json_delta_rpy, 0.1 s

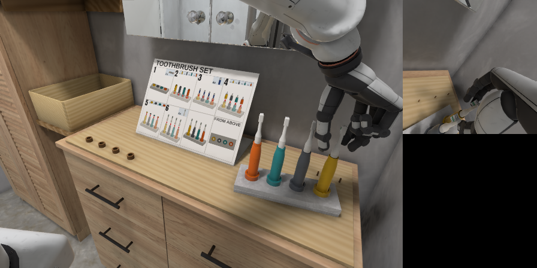R 396 -659 192, 0 0 -100, 32 -95 0, 44, tips 21 34 177, 34 99 178, 9 99 178, -14 57 94, -31 56 85. Camera -77 -392 455, 87 9 -49, 11 -99 2

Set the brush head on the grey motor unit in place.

{"arm": {"position": {"x": 0.6, "y": -0.5, "z": 10.3}}}
